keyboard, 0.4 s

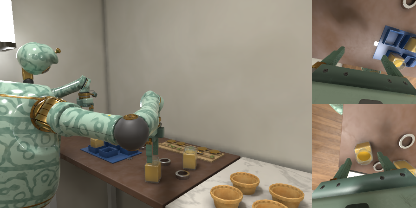R -18 334 896, 0 100 0, 26 0 97, 78. L -421 281 1394, 1 100 0, 74 -1 -67, 110. Base. Camera 435, 0 14 99, 100 2 0

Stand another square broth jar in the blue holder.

R> f36
